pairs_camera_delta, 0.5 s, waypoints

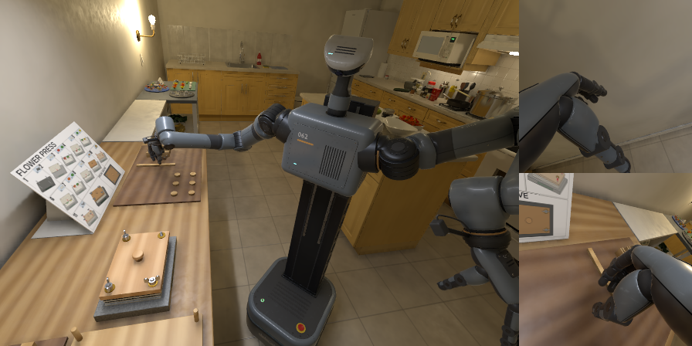R -489 -65 1158, -7 85 52, -69 -42 59, 27, tips 17 25 124, 25 68 125, 6 68 125, -13 40 66. L 409 263 458, -8 84 53, -42 -51 75, 96, tips 17 13 122, 29 -106 123, 6 -107 125, -18 -107 121. Camera 1548, 8 -85 -53

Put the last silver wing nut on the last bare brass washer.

R: position x=-25 y=-60 z=+135 rotation rx=+0.0 ry=+9.3 rz=+6.1 thumb thumb_x=+0 thumb_y=+0 thumb_z=+0 index index_x=+0 index_y=+0 index_z=+0 middle middle_x=+0 middle_y=+1 middle_z=+0 ring ring_x=+0 ring_y=+0 ring_z=-1 | L: position x=+0 y=+0 z=+0
